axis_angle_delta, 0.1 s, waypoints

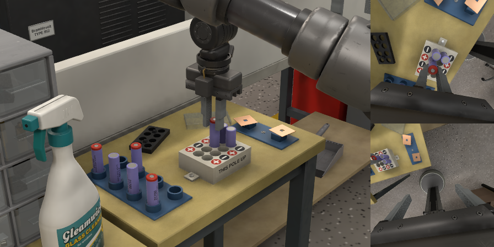R 376 -88 309, 0 0 -100, 0 -100 0, 110. L 520 176 99, 0 0 -100, -98 -19 0, 21. Camera -281 972 681, 66 -59 -46, -67 -74 -2

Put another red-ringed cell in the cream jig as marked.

right position: 0.0 0.0 0.0
left position: 0.0 0.0 -2.2; gripper: 1.7
